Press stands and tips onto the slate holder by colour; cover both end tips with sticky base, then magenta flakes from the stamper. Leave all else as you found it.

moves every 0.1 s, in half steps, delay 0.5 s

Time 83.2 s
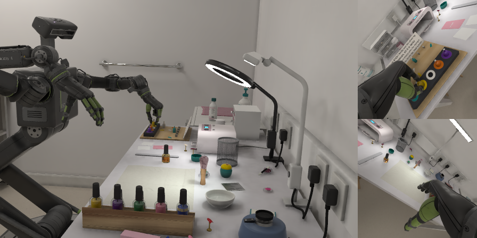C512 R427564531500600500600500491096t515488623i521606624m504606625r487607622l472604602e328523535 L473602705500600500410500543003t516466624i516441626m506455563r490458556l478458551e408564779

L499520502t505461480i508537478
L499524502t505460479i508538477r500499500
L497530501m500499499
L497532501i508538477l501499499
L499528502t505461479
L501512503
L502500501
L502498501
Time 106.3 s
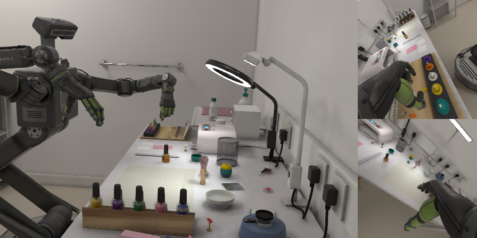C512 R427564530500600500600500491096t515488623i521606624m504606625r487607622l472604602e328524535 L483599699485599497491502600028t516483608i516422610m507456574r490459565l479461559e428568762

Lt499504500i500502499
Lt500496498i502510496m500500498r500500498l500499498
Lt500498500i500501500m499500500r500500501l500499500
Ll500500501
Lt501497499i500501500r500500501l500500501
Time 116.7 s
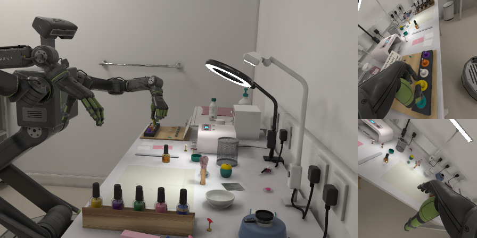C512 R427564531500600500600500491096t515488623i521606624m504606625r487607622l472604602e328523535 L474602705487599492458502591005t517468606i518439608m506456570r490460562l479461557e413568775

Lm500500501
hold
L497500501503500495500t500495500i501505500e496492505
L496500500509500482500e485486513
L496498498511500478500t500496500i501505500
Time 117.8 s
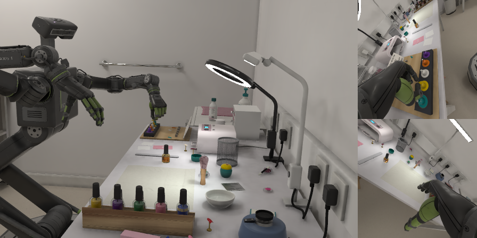C512 R427564531500600500600500491096t515488623i521606624m504606625r487607622l472604602e328523535 L474600704497600497458501591000t518463607i519444608m506457574r490460566l478461560e411566777

Lt501494498i501506498m500500497r500500497
Lt501493497i501506497m500500497r500499497l500499498
Lt501492496i501507496
Lt501490495i501508495m500500498r500499498
L499504502i501508495l500500499
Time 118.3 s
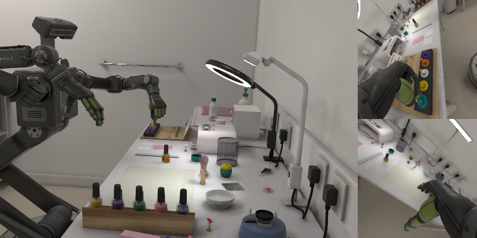C512 R427564531500600500600500491096t515488623i521606624m504606625r487607622l472604602e328523535 L474601704497600497458502591000t518461605i520450606m507457572r490460564l479461558e411566777

L500508500t502489495i501509495m500499499
L502512501t502489494i501509494r500500499
L502518501i502510494m500500499
L501520503t502488493l501500499
Lt502487493i502511493m500500499r500499499
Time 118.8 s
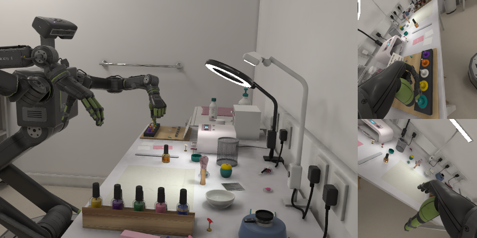C512 R427564531500600500600500491096t515488623i521606624m504606625r487607622l472604602e328523535 L474601704497600497458502591000t517460605i521451606m507457569r490459561l478460555e411566777

L502512501
L502506501t503486493i503512493m500500499
L502502501t503485492i503512492r500500499
Li503513492m500500499l500499499
Lt503484491i503513491
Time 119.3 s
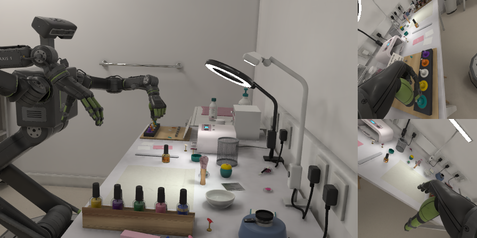C512 R426564531500600500600500491096t515488623i521606624m504606625r487607622l472604602e328523535 L473601704498600496458502591000t517461605i520451606m507456567r490459560l479460554e411566777

Lt503483490i503514490m500499499
Lr500499499
Lt503482489i503515489m500500499l500500499
hold
L500498500t503484490i503513490
L500488500t502493496i501504496m500501504r500501502l500500502
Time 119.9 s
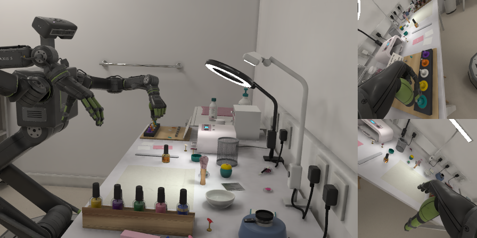C512 R427564531500600500600500491096t515488623i521606624m504606625r487607622l472604602e328523535 L473601704497600497458502591000t517460605i520451607m507456566r490458558l479459553e411566777

L504472502t501504500i499492500m499501507r500502507l501502505
L505458503t501507501i498488501m499500506r500501504l500501504
L518464509499506502500i498489502m500500506
L540482518497518505500t500505501m500500502r500500502l500500502
L559502524498528508500m500500502r500501503
L566512528497532510500m500500501
L568514529497532510500r500500502l500500501
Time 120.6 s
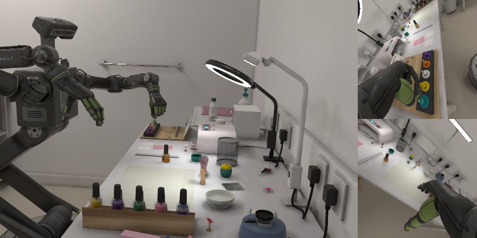C512 R427564531500600500600500491096t515488623i521606624m504606625r487607622l472604602e328523535 L474597704497600497458501591000t517461605i520447606m506457570r490459562l479460555e412565777

L568514529498532508500l500500501
L563518526500528509500
L552524521501524507500
L535530515500516504500l501501501
L514534509
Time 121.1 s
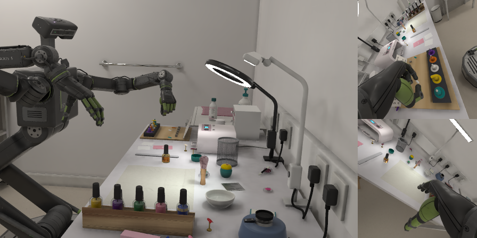C512 R427564531500600500600500491096t515488623i521606624m504606625r487607622l472604602e328523535 L485595709492600496475502597005t518467606i518438608m506457574r490460565l478460558e422566769

L502528505
L498514504501500498500
hold
hold
hold
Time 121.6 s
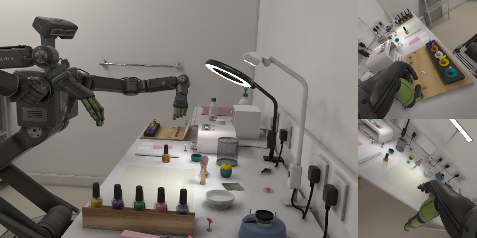C512 R427564530500600500600500491096t515488623i521606624m504606625r487607622l472604602e328523535 L500602714484599497499502600005t518467606i518438608m506457574r490459566l479461560e438564750

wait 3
L499516502500498500500
L499532502
L497536501500498500500
L497528501500498500500
L499520502
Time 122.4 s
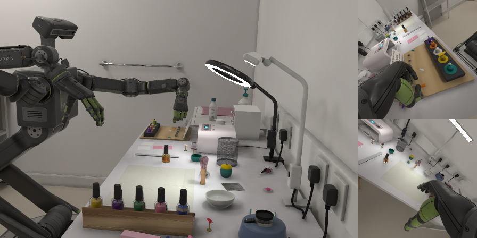C512 R427564530500600500600500491096t515488623i521606624m504606625r487607622l472604602e328523535 L500605715484599498499502600005t518467606i518438608m506457574r490459566l479461560e438566749

L499514502
hold
hold
hold
Lt500495500i500505500
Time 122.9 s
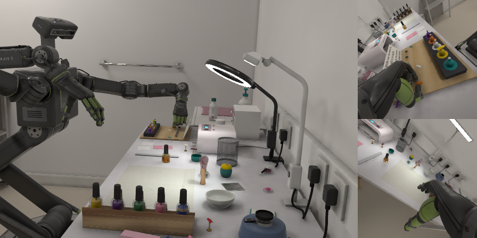C512 R427564530500600500600500491096t515488623i521606624m504606625r487607622l472604602e328523535 L499612715484599498497502600005t518467606i518438608m506457574r490459566l479461560e437569749

hold
Li500505500
Li501505500
Li501505500
Lt500503500i500501500
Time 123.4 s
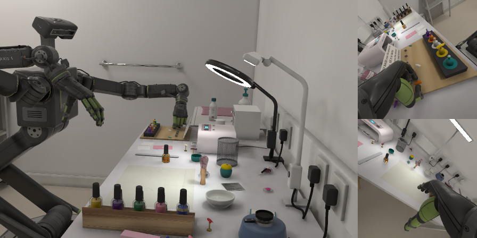C512 R427564530500600500600500491096t515488623i521606624m504606625r487607622l472604602e328523535 L499613715484599498497502600005t518467606i518438608m506457574r490459566l479461560e437570749

Lt500501499i500502499m500500499r500500499l500500499
Li500501498m500500497r500500497l500500498
Lt500498499i500503499l500500497
L499500502m500500497r500500497
Lm500500497r499500497l500499498
